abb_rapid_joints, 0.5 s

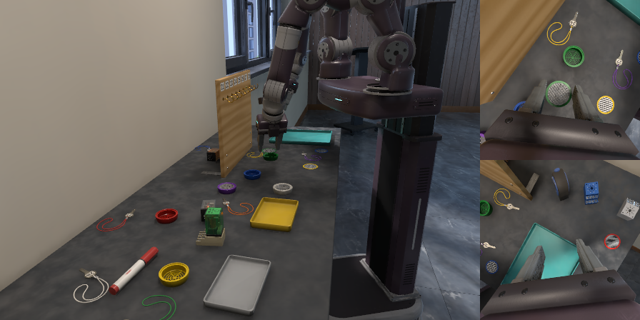R joints 73 2 54 113 -112 -27 -153, 221 -398 142, 41 11 -91, 24 -97 -1, 62. L joints -17 22 53 92 79 25 31, 365 -2 81, 0 -43 -90, -100 1 -1, 51. Torso joints 760. Base. Camera 620 1101 429, -13 -93 -33, -99 15 -4
T_ROB_R: MoveAbsJ [73.3,1.5,53.9,113.0,-111.9,-26.9,-152.8], vmax, fine, tool0;
T_ROB_R: g_MoveTo 62.0;
T_ROB_L: MoveAbsJ [-17.2,21.9,52.9,91.8,78.8,24.6,30.6], vmax, fine, tool0;
T_ROB_L: g_MoveTo 51.0;
Set_torso [760.1];
Set_base [0.0,0.0,0.0];

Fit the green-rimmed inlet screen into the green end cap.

T_ROB_R: MoveAbsJ [73.3,1.5,54.0,113.0,-111.9,-26.9,-152.8], vmax, fine, tool0;
T_ROB_L: MoveAbsJ [-29.0,29.2,51.4,85.2,79.5,24.5,32.6], vmax, fine, tool0;
T_ROB_L: g_MoveTo 45.2;
Set_base [0.0,-0.1,0.0];
